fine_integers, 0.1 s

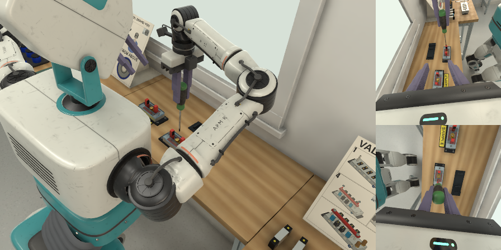R 424 14 237, 0 0 -100, 99 -14 0, 29. L 452 243 238, 10 -76 -64, -99 -8 -7, 60. Base. Camera -213 -504 844, 60 45 -66, 64 -77 6
42429,1376,23654,23751,20533,-66,2855,45185,24263,23815,17697,-16868,8988,5984,0,0,0

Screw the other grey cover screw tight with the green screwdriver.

42665,3107,23454,18518,25343,-57,0,45214,24280,23802,17686,-16873,9008,5984,-6,-2,-1
